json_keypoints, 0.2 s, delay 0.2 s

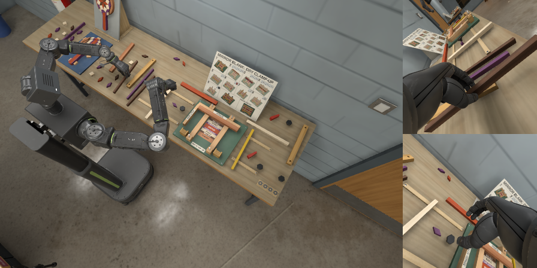R 522 -291 231, 0 0 -100, 100 0 0, 46, tips 13 10 104, 20 69 105, 6 69 105, -8 34 56, -18 33 50. L 522 114 73, -2 -4 -100, -16 99 -4, 7, tips 13 -29 104, 20 -49 105, 6 -49 105, -8 -35 48, -18 -35 43. Base. Camera 0 -879 1355, 32 22 -92, 56 -83 0
{"right": {"points": [522.5, -291.6, 350.8, 489.3, -291.2, 230.9, 555.0, -291.3, 230.8], "thumb": [12.6, 10.5, 104.4], "index": [20.4, 68.7, 105.1], "middle": [5.7, 68.9, 104.9], "ring": [-7.9, 33.9, 55.7], "little": [-18.2, 33.2, 50.1]}, "left": {"points": [524.0, 119.0, 193.1, 519.7, 127.2, 72.7, 523.9, 100.7, 73.8], "thumb": [12.9, -29.3, 103.7], "index": [19.6, -48.8, 104.9], "middle": [5.6, -48.7, 104.6], "ring": [-8.0, -35.5, 47.5], "little": [-18.4, -34.9, 43.1]}, "base": [0.0, 0.0, 0.000]}

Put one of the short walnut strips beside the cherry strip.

{"right": {"points": [522.7, -291.8, 350.6, 489.6, -291.4, 230.7, 555.2, -291.4, 230.5], "thumb": [12.7, 10.9, 104.4], "index": [20.3, 68.8, 105.1], "ring": [-8.0, 34.4, 55.4], "little": [-18.3, 33.5, 49.6]}, "left": {"points": [541.5, 62.9, 206.1, 529.3, 85.0, 88.4, 537.8, 67.1, 85.8], "thumb": [14.9, -47.7, 96.5], "index": [18.0, -39.4, 101.1], "middle": [4.7, -39.1, 99.8], "ring": [-8.1, -35.6, 47.4], "little": [-18.2, -34.9, 43.0]}, "base": [0.0, 0.1, 0.000]}
